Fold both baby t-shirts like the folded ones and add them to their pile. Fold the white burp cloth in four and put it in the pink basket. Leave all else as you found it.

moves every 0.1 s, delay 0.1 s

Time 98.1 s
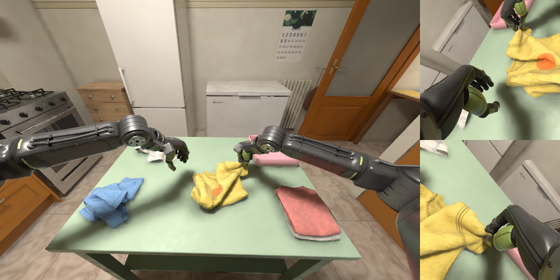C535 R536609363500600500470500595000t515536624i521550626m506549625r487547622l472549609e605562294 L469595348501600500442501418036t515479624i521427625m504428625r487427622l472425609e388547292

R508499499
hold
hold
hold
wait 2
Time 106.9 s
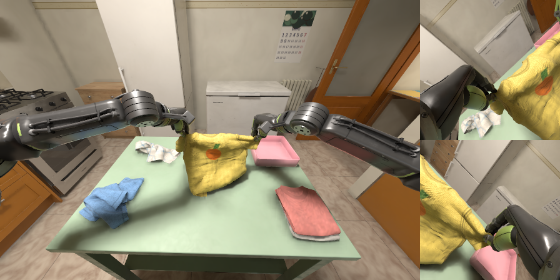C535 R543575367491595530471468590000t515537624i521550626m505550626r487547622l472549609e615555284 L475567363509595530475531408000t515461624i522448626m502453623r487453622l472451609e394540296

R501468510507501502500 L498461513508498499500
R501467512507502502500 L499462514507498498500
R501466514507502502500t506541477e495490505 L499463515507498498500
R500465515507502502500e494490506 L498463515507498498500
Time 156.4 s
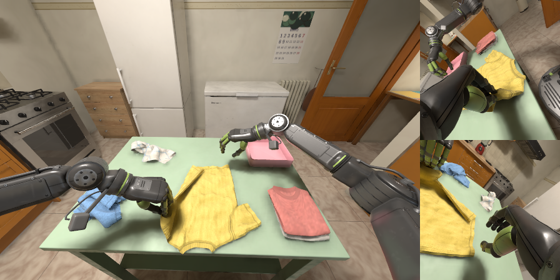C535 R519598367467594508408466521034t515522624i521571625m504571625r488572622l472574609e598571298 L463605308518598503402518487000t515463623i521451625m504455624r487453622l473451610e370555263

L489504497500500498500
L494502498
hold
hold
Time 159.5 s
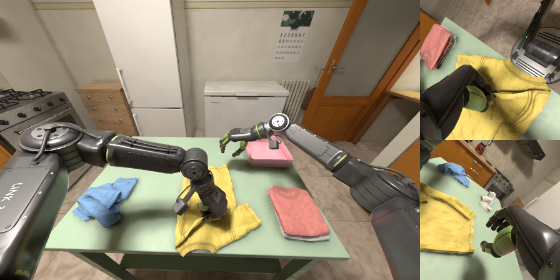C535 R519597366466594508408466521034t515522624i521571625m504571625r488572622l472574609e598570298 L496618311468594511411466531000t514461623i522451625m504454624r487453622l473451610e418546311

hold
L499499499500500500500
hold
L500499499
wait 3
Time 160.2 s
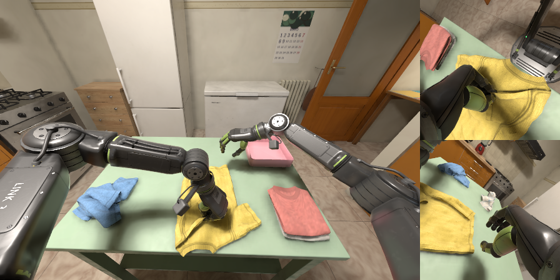C535 R519597366466594508408466521034t515522624i521571625m504571625r488572622l472574609e598570298 L496619311468594512412466532000t514460622i522450626m504454624r487453622l473451610e419546311

L501499499t506467483i496524488m502509495r500499500l499499500
L502499500t503481491i498511494m501499498r499492501l499495500e504497501
L503499500t501504500i499491499m501487500r499484501l498483501
L503498499t500518502i499482500m501479501r499479500l500480500
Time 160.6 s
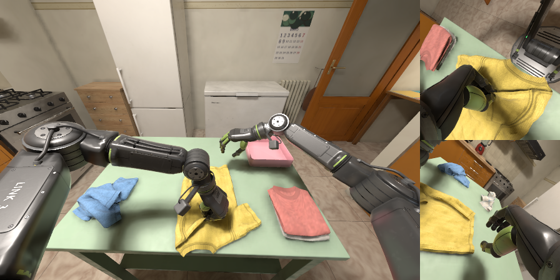C535 R519597366466594508408466521034t515522624i521571625m504571625r488572622l472574609e598571298 L497619311468594512412465532000t514459622i522449626m503452625r487449622l472449610e420546311

L503499499t501521503i499480500m501479501r500484499
L503498499i500484499m500485500r501489499l501493499
L503498499t500506501i500494500m500494500l501494499
L503498499r501498500
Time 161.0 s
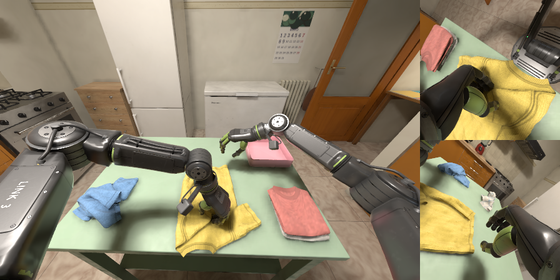C535 R519598366466594508408466521034t515522624i521571625m504571625r488572622l472574609e598571298 L498619311468594512412466532034t515478625i521429625m504429625r487430622l472430610e421545312

L504497500499499498500i500501500
L506495500499498496500l500499500
L506493501499498496500
L506493501499499496500
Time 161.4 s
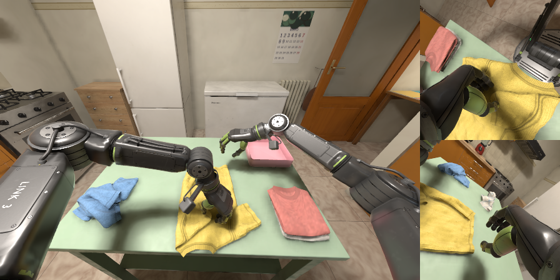C535 R519598366466594508408466521034t515522624i521571625m504571625r488572622l472574609e598571298 L501617311471595510410469530034t515478625i521429625m504429625r488429622l473426609e422546312

L506494501498498495500
L506494500498498495500
L504496500
L501498499
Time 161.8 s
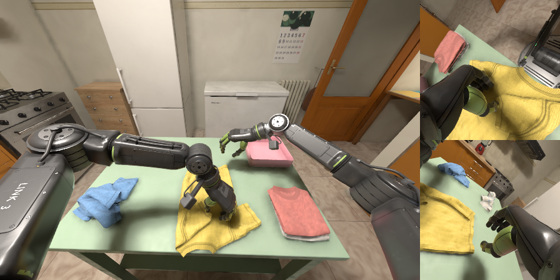C535 R519598366466594508408466521034t515522624i521571625m504571625r488572622l472574609e598571298 L504615312477597507408476529034t515478625i521429625m504429625r488429622l473426609e421547312

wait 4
L499500499
hold
hold
L499499499
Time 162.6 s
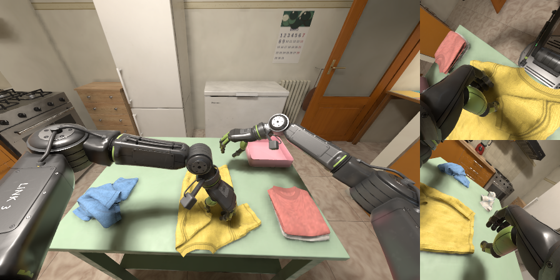C535 R519598366466594508408466521034t515522624i521571625m504571625r488572622l472574609e598571298 L504615312477597507408476529034t515478625i521429625m504429625r488429622l473426609e421547312

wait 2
R508498498500500498500 L495492502500498497500
R518496496499499496500 L491485505499495495500
R526495492499499493500 L488478511498491492500
R531495487498499491500 L487476516498489490500
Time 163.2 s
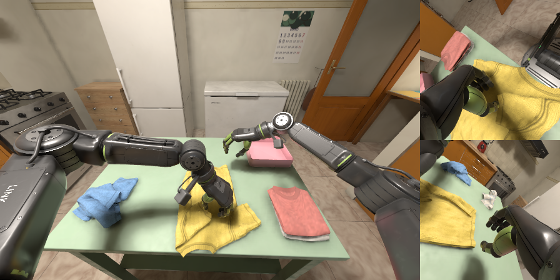C535 R524597365470595507407469520034t515522624i521571625m504571625r488572622l472574609e599570297 L502611313481598505405481525034t515478625i521429625m504429625r488429622l473426609e417547310

R530497481498498491500 L488481524498489490500e477501489
R526498474498497492500 L492489530498491491500
R522500467499497493500 L496494537499492494500
R518501462499497493500e523493478 L498496540500493496500
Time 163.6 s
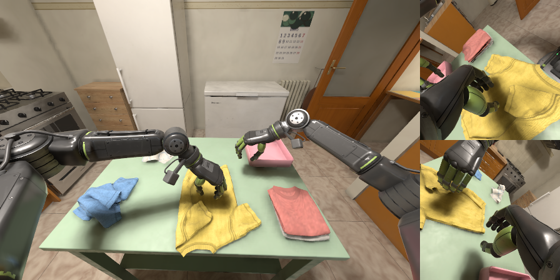C535 R537596356482598504403482518034t515522624i521571625m504571625r488572622l472574609e607566292 L498604325495600500401495510034t515478625i521429625m504429625r488429622l473426609e407548306

R514503459499497494500e522492477 L498497541500494497500
R510503457499497495500 L498498540500495498500
R506505456498498495500 L499499537500496498500
R502506456498498495500 L501500535501496498500
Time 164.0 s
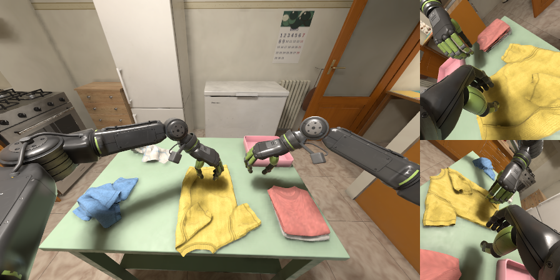C535 R543598339491600502401490514034t515522624i521571625m504571625r488572622l472574609e617563281 L497604343499600499400499502034t515478625i521429625m504429625r488429622l473426609e409551308

R496508458499497496500 L507503532501496499500e522503510
R492511458499497497500 L515505529
R489515460499497497500 L523509526501498500500
R488519462499498497500 L527513522
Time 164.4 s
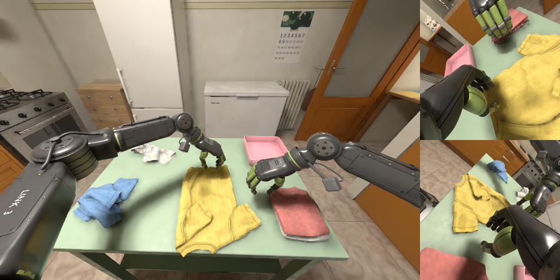C535 R542603321496600501401496510034t515522624i521571625m504571625r488572622l472574609e623563272 L502606357500600499400500497034t515478625i521429625m504429625r488429622l473426609e418554312

R489526469500498497500 L529519518
R491531477 L527524513501499500500
R493528486 L520524508
R495521493 L513519504
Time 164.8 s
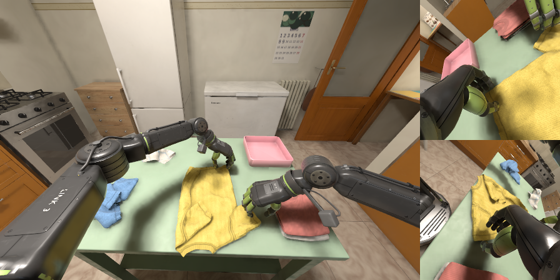C535 R538615309500600501400500508034t515522624i521571625m504571625r488572622l472574609e624566268 L514615364500600499400500496034t515478625i521429625m504429625r488429622l473426609e434560315

R497511497 L506510500
L501502499
hold
hold
hold
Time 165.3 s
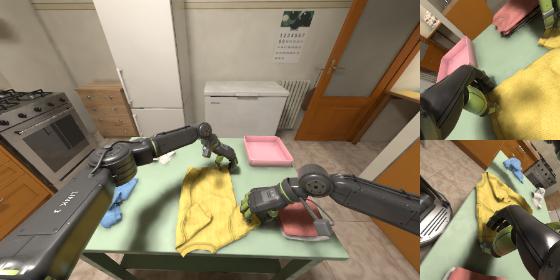C535 R537619308500600501400500508034t515522624i521571625m504571625r488572622l472574609e624569267 L516619365500600500400500496034t515478625i521429625m504429625r488429622l473426609e438563315

hold
R499499500
R498499500
hold
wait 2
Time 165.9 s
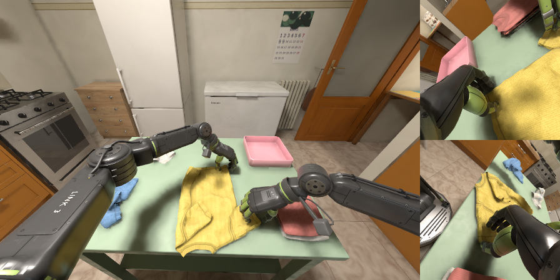C535 R537619308500600501400500508034t515522624i521571625m504571625r488572622l472574609e624569268 L516619365500600500400500495034t515478625i521429625m504429625r488429622l473426609e438563315

R500502499 L498501500
R500506500499499499500 L497506502
R500508500 L498508503
R499505499 L499505501
R499502499 L499502499
